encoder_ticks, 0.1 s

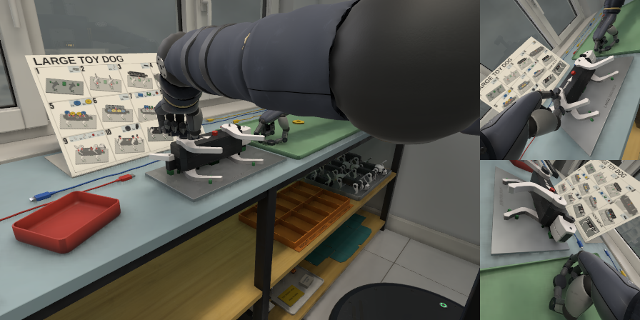R joints 60 61 -82 117 42 -53 49, 499 -211 723, -1 0 -100, 94 33 -1, 12, tips 19 28 106, 17 66 108, 6 45 63, -10 43 56, -22 42 51. L joints 77 50 -82 91 96 -45 -21, 600 157 819, 8 -11 -99, -56 82 -14, 0, tips 33 -78 94, 29 -110 121, 6 -40 64, -10 -38 59, -22 -37 55. Torso joints 564. Base. Camera 337 670 1024, 27 -89 -37, -96 -29 2
2732,2744,1112,3381,2522,1448,2604,12,19,28,106,17,66,108,6,45,63,-10,43,56,-22,42,51,2919,2612,1113,3087,3138,1540,1811,0,33,-78,94,29,-110,121,6,-40,64,-10,-38,59,-22,-37,55,564,0,0,2048

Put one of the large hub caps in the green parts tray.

2727,2742,1111,3377,2516,1453,2605,10,19,29,106,17,65,107,6,45,63,-11,43,56,-21,42,51,2918,2611,1113,3087,3137,1540,1812,0,33,-79,95,29,-110,121,6,-40,64,-10,-38,59,-22,-38,55,564,0,0,2048
